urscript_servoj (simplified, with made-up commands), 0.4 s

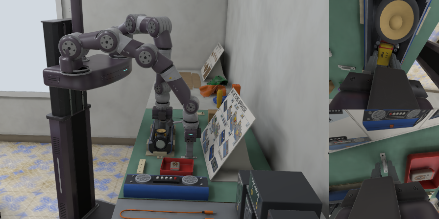R joints -15 79 19 46 0 36 -6, 540 -61 27, -1 0 -100, 35 -94 -1, 22. L joints -25 63 15 104 3 -2 -47, 362 48 53, 0 0 -100, -94 -35 0, 37. Torso joints 854. Base. Camera 966 -1342 697, -37 87 -33, 92 40 1
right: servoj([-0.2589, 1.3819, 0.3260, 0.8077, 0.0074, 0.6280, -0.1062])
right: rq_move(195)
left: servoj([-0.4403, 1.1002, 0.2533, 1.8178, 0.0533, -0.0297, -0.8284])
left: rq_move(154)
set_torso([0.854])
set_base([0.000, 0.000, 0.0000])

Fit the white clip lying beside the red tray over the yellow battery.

right: servoj([-0.2591, 1.4073, 0.3213, 0.7898, 0.0078, 0.6216, -0.1063])
left: servoj([-0.4388, 1.1344, 0.2655, 1.7790, -0.0135, -0.0395, -0.7637])
left: rq_move(181)
set_base([0.000, 0.000, 0.0002])
